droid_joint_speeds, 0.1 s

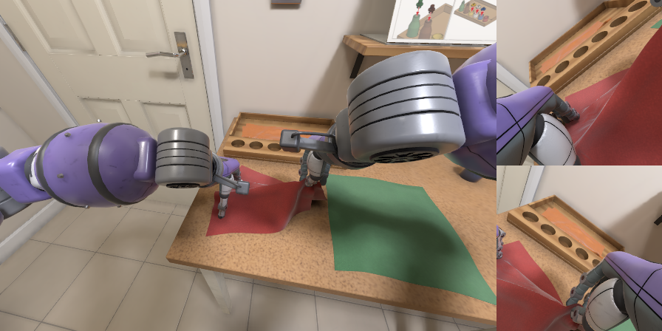R joints 148 41 -101 133 -113 84 -85, 470 -78 100, 0 0 -100, 100 -2 0, 0, tips 16 46 121, 26 55 125, 4 56 124, -12 51 122. L joints 110 48 -78 133 45 -88 75, 483 96 15, 0 0 -100, -99 11 0, 96, tips 15 12 123, 21 -101 126, 4 -107 125, -12 -107 122. Torso joints 253. Base. Head 8 42. Camera 213 12 361, 74 10 -67, 14 -99 0

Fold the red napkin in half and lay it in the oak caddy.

[0.00, 0.00, 0.00, 0.00, 0.00, 0.00, 0.00, 1.00, 0.000, 0.000, 0.000, 0.000, 0.000, 0.000, 0.000, 0.000, 0.000, 0.000, 0.000, 0.000, 0.04, 0.00, 0.05, 0.00, 0.08, -0.04, -0.02, 0.00, 0.000, -0.015, -0.006, -0.007, 0.019, 0.009, 0.000, 0.016, -0.005, 0.000, 0.000, 0.000, 0.000, 0.000, 0.000, 0.00, 0.00, 0.00]
